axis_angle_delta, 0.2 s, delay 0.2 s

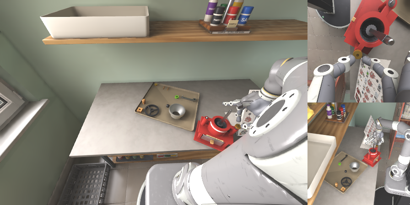R 302 -296 1037, -1 -3 -100, 100 2 -1, 16, tips 0 -21 176, 30 121 160, 0 19 178, -30 125 157. Base. Camera 19 153 1504, 68 -3 -73, -4 -100 0

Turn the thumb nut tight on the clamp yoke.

position: -0.1 0.1 -0.5; rotation: 0.24 -0.08 0.97 6.9; gripper: 1.6; thumb: 0.0 0.0 0.0; index: 0.0 0.4 -0.4; middle: 0.0 0.0 0.0; ring: 0.0 0.0 0.0
base: 0.0 0.0 0.0
